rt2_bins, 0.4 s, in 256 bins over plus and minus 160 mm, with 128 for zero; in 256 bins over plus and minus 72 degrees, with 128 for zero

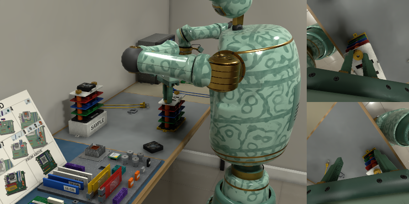R 368 -297 174, -1 1 -100, -88 48 1, 79. L 369 -73 143, 0 0 -100, 76 -65 0, 23. Base. Camera -159 1404 698, 35 -87 -34, -93 -38 1

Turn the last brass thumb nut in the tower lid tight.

0 128 128 128 128 128 128 71 128 128 128 128 128 44 210 128 128 128
